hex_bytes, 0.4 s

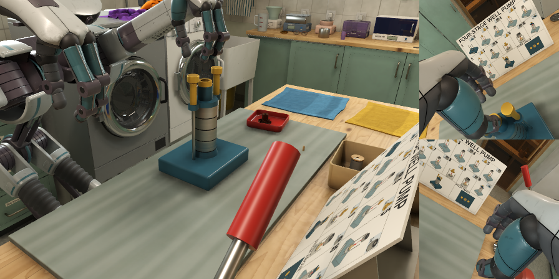R -202 174 483, 1 100 0, 81 -1 -58, 49, tips 21 23 153, 34 92 154, 9 93 155. L -27 153 765, 0 100 1, -82 0 57, 35, tips 22 -31 153, 34 -88 154, 8 -86 154. Camera 1374, 1 44 90, 100 -1 0

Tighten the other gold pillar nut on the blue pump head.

8008008008008008009548008008008008008008008008003AB8227A180080080093E7FF82E8048007ED80180D7D6800
